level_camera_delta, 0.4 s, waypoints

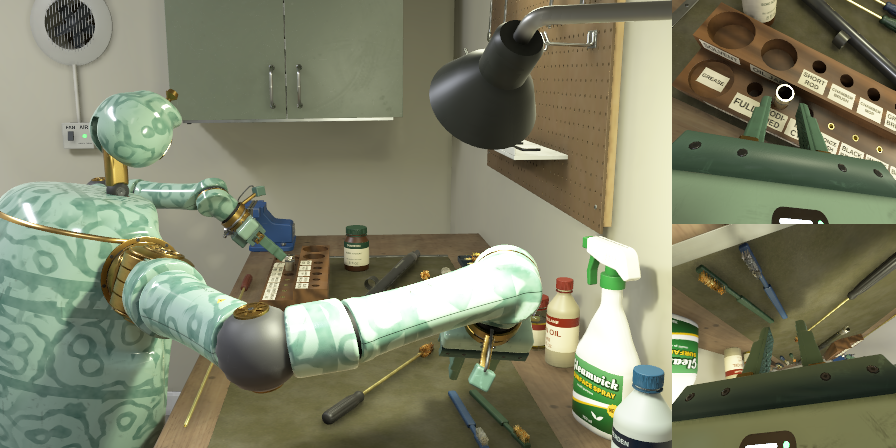R 177 399 928, -7 78 63, -100 -8 -1, 30. L -143 417 1679, 70 69 19, 25 0 -97, 33. Base. Camera 1397, 0 20 98, 100 1 0

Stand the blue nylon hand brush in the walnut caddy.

R503520490501494490500 L500500500 B500500500
